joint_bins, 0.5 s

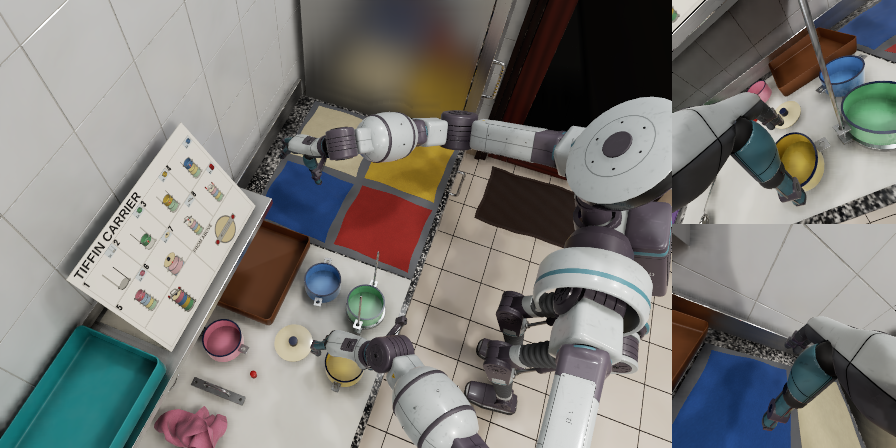R joints 87 19 -52 88 18 -93 60, 900 -54 157, 13 -4 -99, 95 -29 13, 119, tips 21 -14 152, 30 130 154, 6 130 155. L joints 40 98 -32 131 52 -46 57, 554 436 95, 0 0 -100, -100 -2 0, 119, tips 22 14 151, 30 -126 155, 6 -130 155. Torso joints 449. Base. Camera 411 849 1519, 19 -47 -86, -92 -38 0

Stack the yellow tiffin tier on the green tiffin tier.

128 128 128 128 128 128 128 255 128 128 128 128 128 128 128 128 128 123 121 121 125 112 132 135 255 128 128 128 128 128 128 128 128 128 128 128 128 128
